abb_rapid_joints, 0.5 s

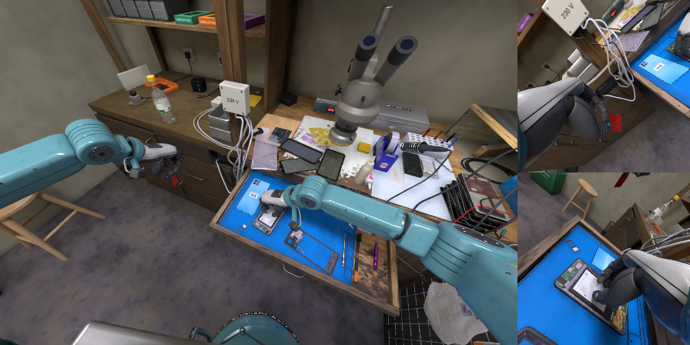R joints 66 23 -80 91 52 -48 5, 500 10 24, 0 1 -100, 46 89 1, 17, tips 16 33 124, 21 64 125, 4 66 125. L joints 51 73 -42 120 61 -60 27, 509 321 175, 0 1 -100, -96 29 0, 0, tips 17 -40 106, 19 -51 109, 7 -45 63. Torso joints 197. Base. Camera 194 11 585, 65 9 -75, 14 -99 0
T_ROB_R: MoveAbsJ [65.5,23.3,-79.9,91.3,52.5,-47.6,4.8], vmax, fine, tool0;
T_ROB_R: g_MoveTo 17.2;
T_ROB_R: Set_thumb [15.6,32.6,123.6];
T_ROB_R: Set_index [21.0,63.8,125.0];
T_ROB_R: Set_middle [4.3,65.8,125.1];
T_ROB_L: MoveAbsJ [50.5,73.1,-42.0,119.7,60.6,-60.0,26.8], vmax, fine, tool0;
T_ROB_L: g_MoveTo 0.0;
T_ROB_L: Set_thumb [17.2,-40.2,106.4];
T_ROB_L: Set_index [19.2,-50.8,108.6];
T_ROB_L: Set_middle [6.7,-44.5,63.1];
Set_torso [196.6];
Set_base [0.0,0.0,0.0];

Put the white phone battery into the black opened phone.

T_ROB_R: MoveAbsJ [66.2,23.8,-79.4,92.8,52.7,-48.8,5.5], vmax, fine, tool0;
T_ROB_R: g_MoveTo 27.4;
T_ROB_R: Set_thumb [14.7,26.2,124.6];
T_ROB_R: Set_index [21.1,67.6,125.4];
T_ROB_R: Set_middle [4.3,66.9,125.8];
T_ROB_L: MoveAbsJ [50.6,73.0,-42.0,119.7,60.6,-60.1,26.8], vmax, fine, tool0;
T_ROB_L: Set_thumb [20.3,-54.8,100.4];
T_ROB_L: Set_index [25.2,-30.8,84.8];
T_ROB_L: Set_middle [6.7,-44.6,63.0];
